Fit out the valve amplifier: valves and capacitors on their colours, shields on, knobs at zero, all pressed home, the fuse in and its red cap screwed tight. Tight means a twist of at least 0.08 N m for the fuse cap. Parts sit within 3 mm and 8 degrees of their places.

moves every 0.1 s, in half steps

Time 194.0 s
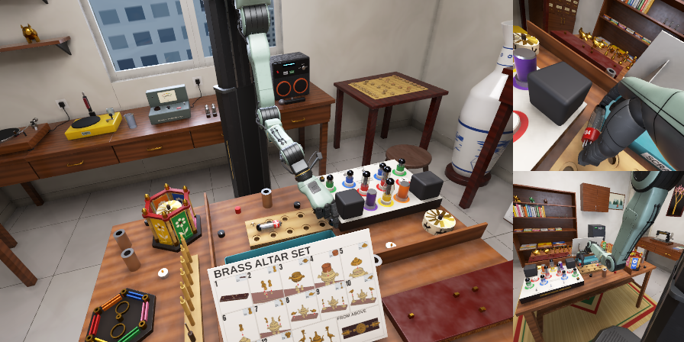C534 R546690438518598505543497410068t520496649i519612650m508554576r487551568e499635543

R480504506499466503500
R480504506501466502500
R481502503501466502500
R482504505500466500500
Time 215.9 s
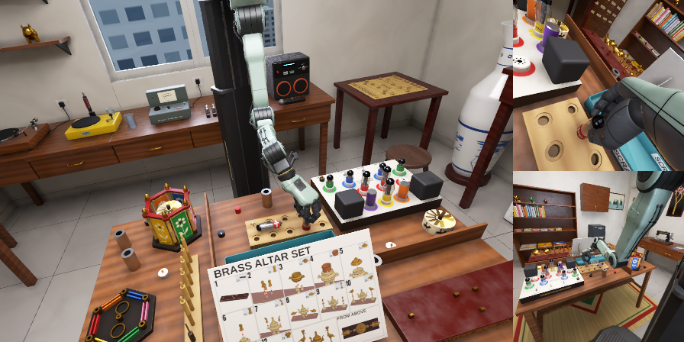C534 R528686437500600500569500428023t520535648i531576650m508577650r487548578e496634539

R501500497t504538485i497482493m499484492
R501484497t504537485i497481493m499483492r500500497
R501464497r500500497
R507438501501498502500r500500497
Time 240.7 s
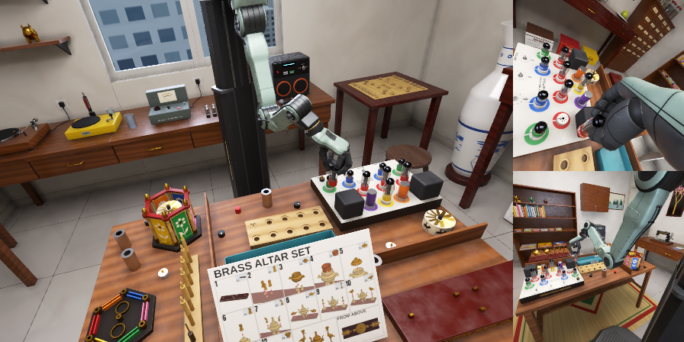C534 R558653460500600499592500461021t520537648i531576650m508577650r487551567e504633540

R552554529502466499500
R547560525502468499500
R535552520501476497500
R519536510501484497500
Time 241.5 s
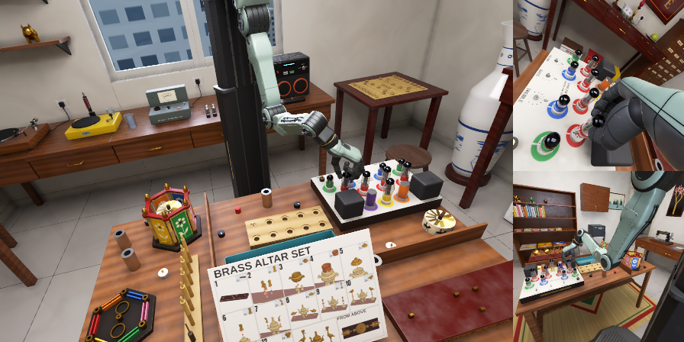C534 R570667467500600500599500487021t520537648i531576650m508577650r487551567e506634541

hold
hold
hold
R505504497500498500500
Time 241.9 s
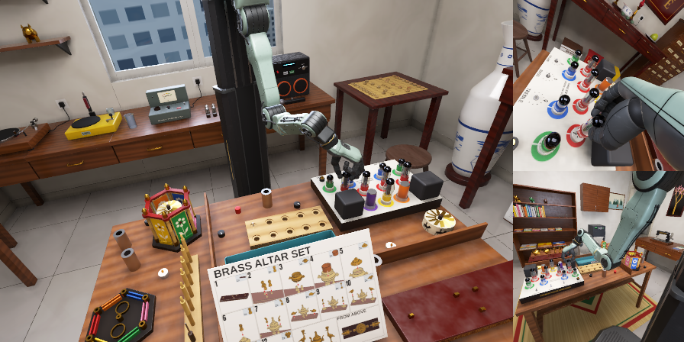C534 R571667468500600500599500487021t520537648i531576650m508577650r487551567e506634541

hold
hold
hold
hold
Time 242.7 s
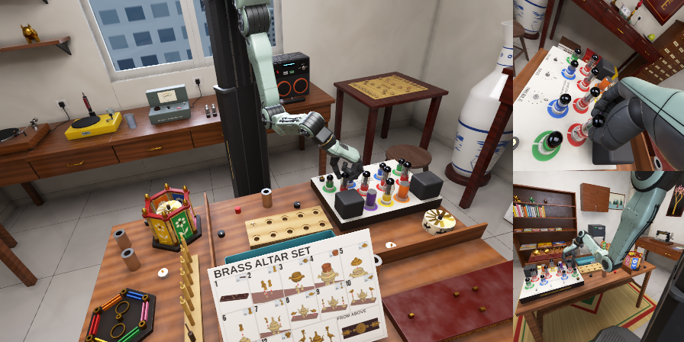C534 R570669468501600498599498486021t520537648i531576650m508577650r487551567e505635544

R498520496
R499520494
hold
hold
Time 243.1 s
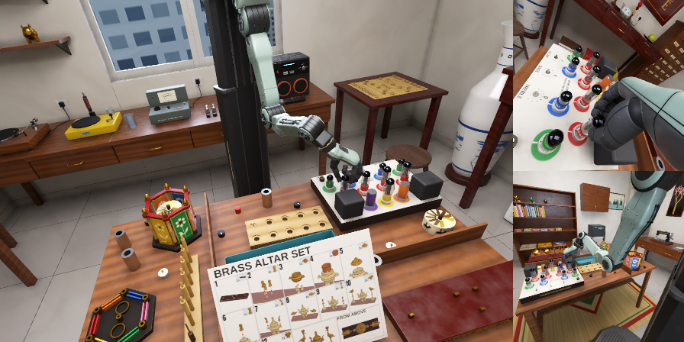C534 R570671468502600498599498486021t520537648i531576650m508577650r487551567e505635544

hold
R497520499
R496532502
R496536502
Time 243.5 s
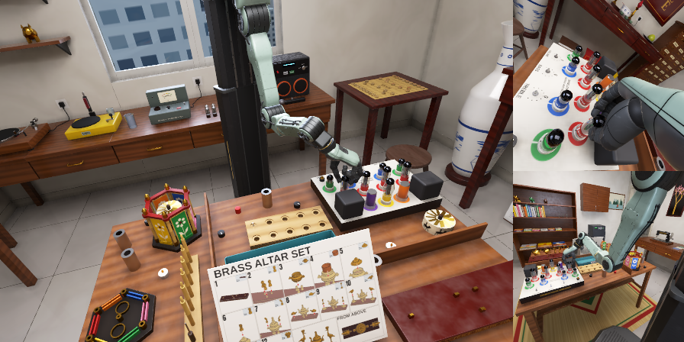C534 R570673468502600497599498486021t519536648i531576650m508577649r487551567e504635544

R498538501
R497534499
hold
R500524500
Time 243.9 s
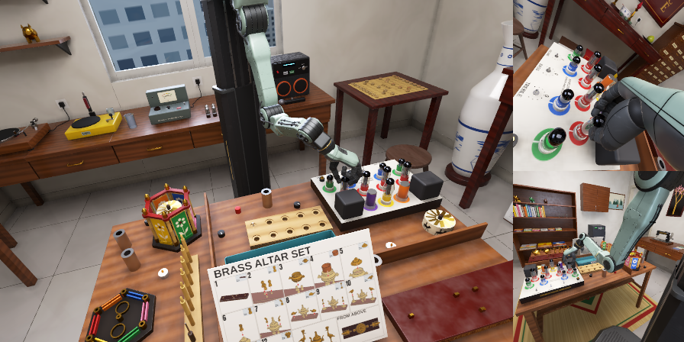C534 R570673468503600497599497486021t519537647i531576650m507577649r487551567e505635544

R500512500
R502512499
R502512499
hold
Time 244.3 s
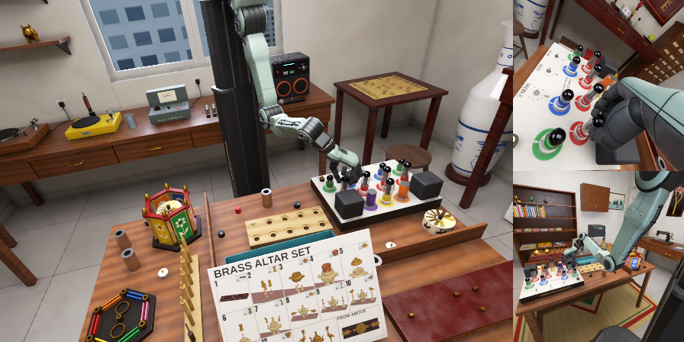C534 R570673468502600497599497486021t519537648i531576650m507577649r487551567e505635544

R499512498
Rt503526491i498486496m500487495
R496510497t501509498i499495499m500495499
R496508497t500499500i500501500m500501500
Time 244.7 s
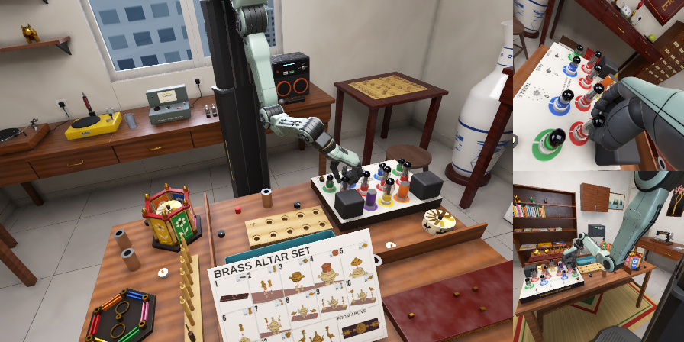C534 R570673468502600497599498486022t519536648i531576650m508577650r487551567e505635544

R496506497
Ri500501500m500501500
R496504497t500500499i500501500m500501500
R495500498t500498500i500503500m500503500
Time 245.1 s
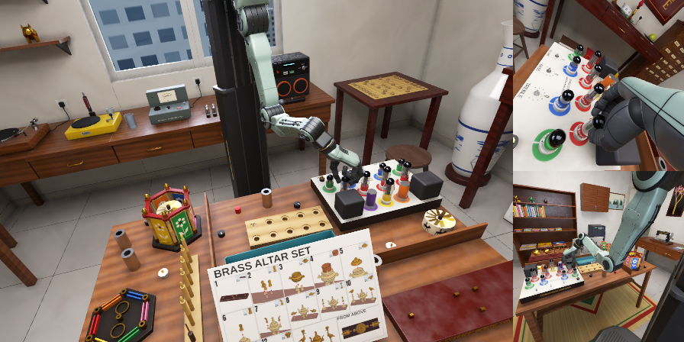C534 R570673468501600497599498486026t519534648i531578650m507579650r487551567e505635544

R495488498t500493500i500507500m500507500r500499504
R494470497t500489501i500510500m500511500r500497507
R487448498t500488501i500511500m500511500r500498509
R475436500502502499500t500491501i500509500m501508500r500499507
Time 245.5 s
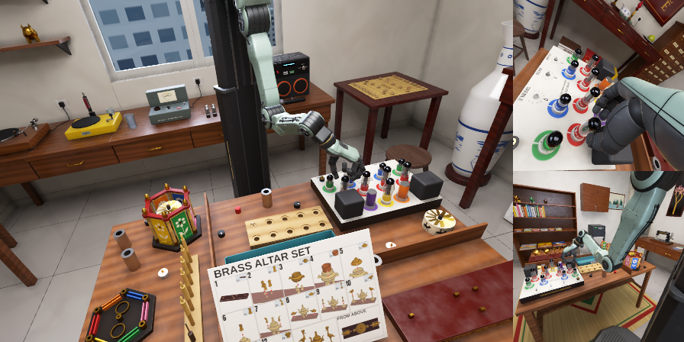C534 R569666468501600497599498486046t519524648i531588650m507590650r487549574e505635543

R453450505r500500505
R430478508501504502500r500500503
R415508511501506502500r500500502
R406528511503504501500
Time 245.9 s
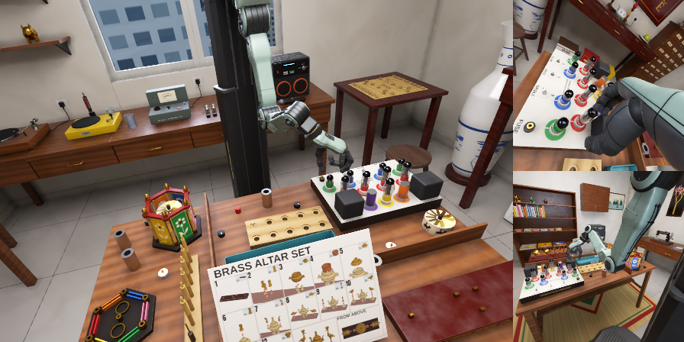C534 R555660470501600497598498483055t519519649i531593650m508593650r487549579e500636547

R403538513503504501500
R403540513503506501500
R405538512
R406538511502504504500
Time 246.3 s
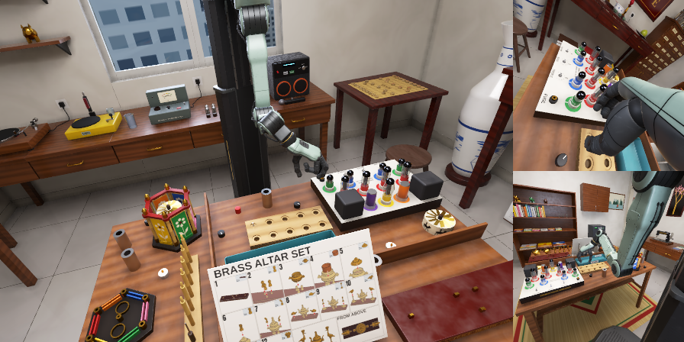C534 R534667474502600498598497480055t519519649i531593650m508593650r487549579e493639555

R409540512502506504500
R409542512502504504500
R409540512502504504500
R413540510502506504500
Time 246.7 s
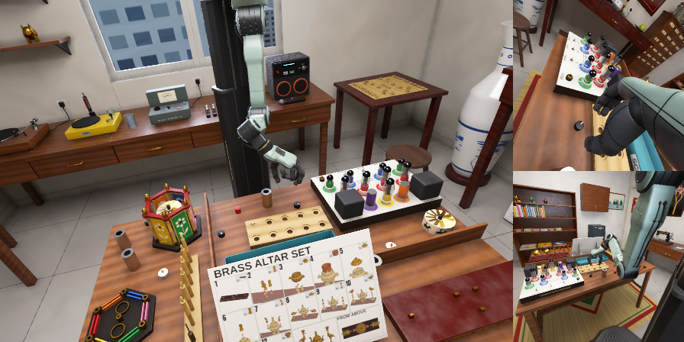C534 R512675477502600499597498476055t519519649i531593650m508593650r487549579e490640561

R417540510
R424536511502504504500
R445528507
R465518503
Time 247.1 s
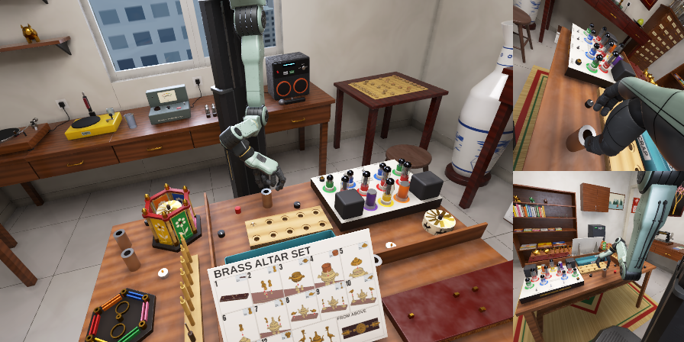C534 R496681480502600500596498473055t519519649i531593650m508593650r487549579e488640563

R481510499
R492506498
hold
hold
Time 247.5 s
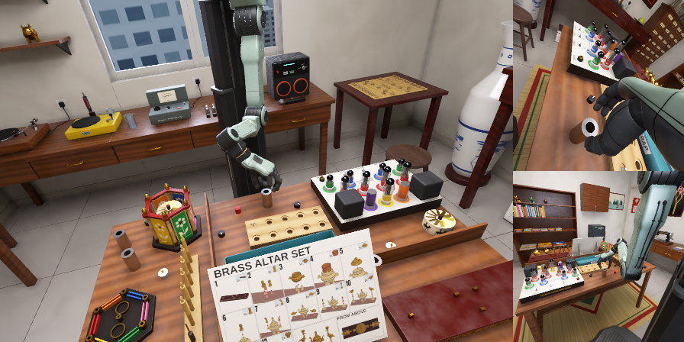C534 R492682480501600500596499473055t519519649i531593650m508593650r487549579e487640563

hold
hold
hold
R498502496
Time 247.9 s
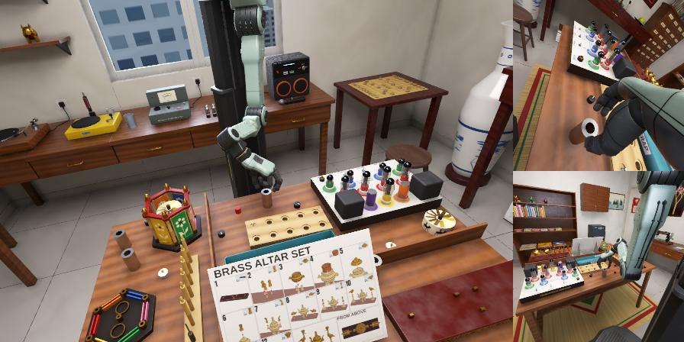C534 R492682480500600500596500473055t519519649i531593650m508593650r487549579e488640562

hold
hold
hold
R500512500t500503500i500497500m500497500
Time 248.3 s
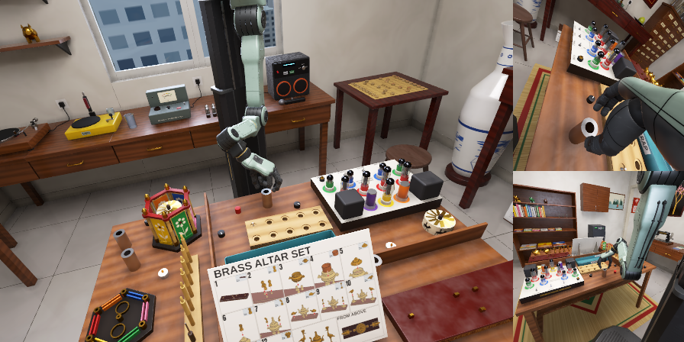C534 R492682480500600500596500473055t519519649i531593650m508593650r487549579e487640562

R498522501500502500500t501508499i499497500m500497499
R500534500t500502500i500499500m500499500
R501544497t500503500i500498500m500498500
R501540497t500498500i500499500m500499500
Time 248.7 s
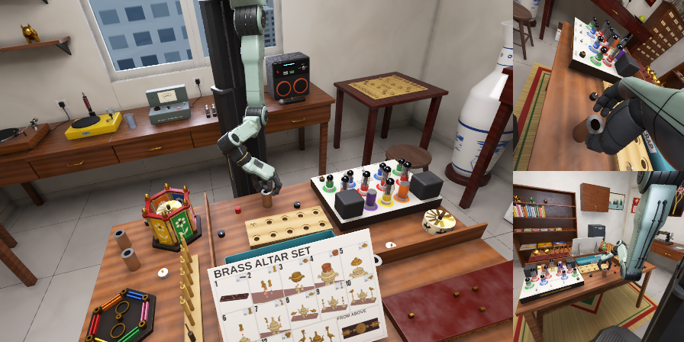C534 R492689480500600500596500472049t519523649i531591650m508591650r487549579e488640564

R501528497i500499500m500499500
R500516500
R500508500
hold
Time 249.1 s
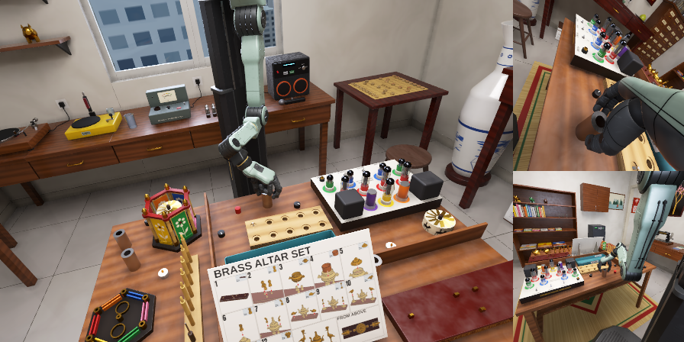C534 R492692480500600500596500472049t519522649i531590650m508590649r487549579e488640564

hold
R501502497t500503500i500497500m500497500
Rt500505500i500495500m500496500
Rm500496500
R501504497t500504500i500495500m500496500
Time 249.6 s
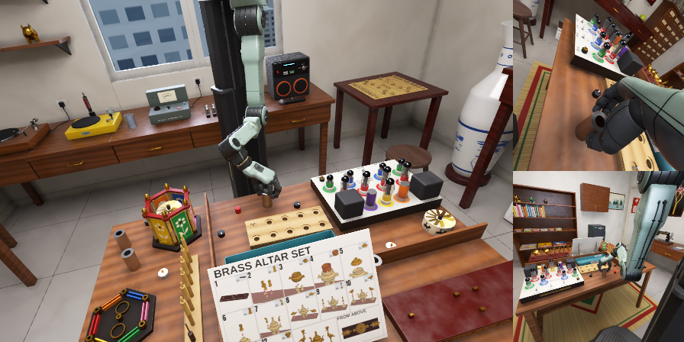C534 R492692480500600500596500472041t520526649i531585650m508587649r487549579e488640564

Rt500504500i500495500m500496500
Rt500499500i500495500m500496500
Ri500501500m500496500
Rt501512498i499495499m500496499r500500499
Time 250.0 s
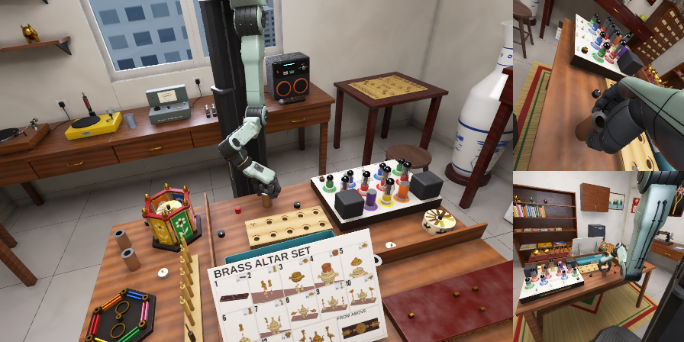C534 R492692480500600500596500472039t519525649i531582650m508583650r487549579e488640564

Rt502526494i499490497m499492497r500500496
Rt503530492i498486497m499490496
R501494497t502523494i499489497m499491496r500500496
R504480498t502523494i498487497m500489496r500500497
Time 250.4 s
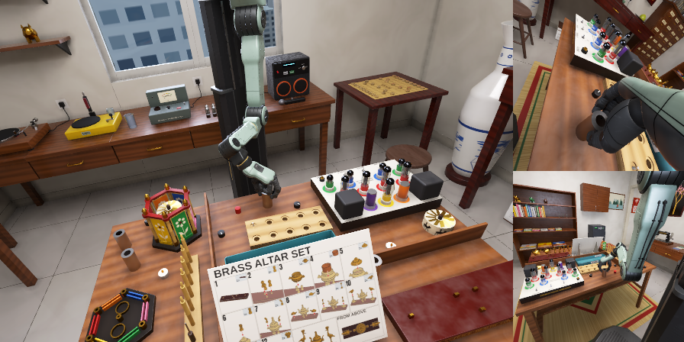C534 R492692480500600500596500472035t519529648i531583650m508583649r487549575e488640564

R521464500r500500497
R545450503501498502500r500501497
R569446506
R588452508500496500500t502524494r500501497
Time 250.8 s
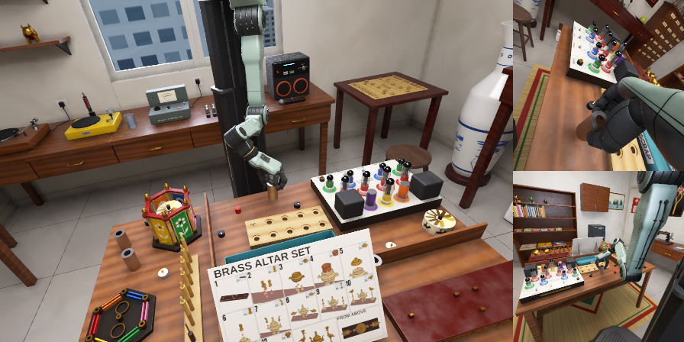C534 R501681481499600500596501473035t519529648i531582650m508583649r487550572e489640565

R595458508t503528492i498485496m500487496r500501497
R596460510501498497500t503531490i498483495m499486495r500501497
R598460509501496497500t504532490m499485495
R600458508501496497500r500501498
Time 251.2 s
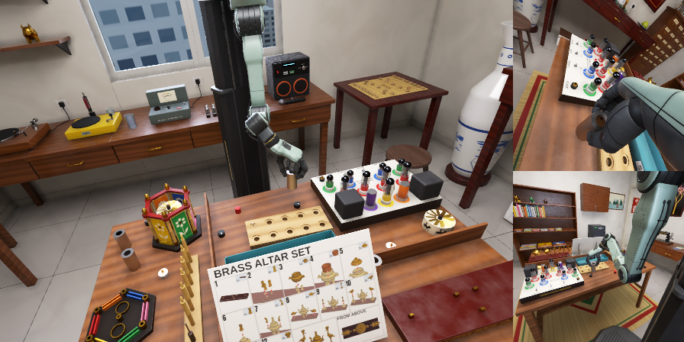C534 R523671484499600500597501475034t519529648i531582650m508582649r487551568e492641566

R598458509
R598460509501498497500
R600462508501496497500
R601466507501496497500
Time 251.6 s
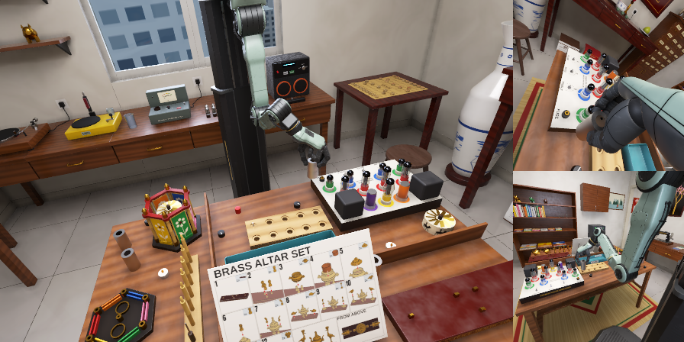C534 R545661487499600500597501478034t519529648i531582650m507582649r487552567e495640562

R602476509501496497500
R605488510
R607498509499496498500
R607502509
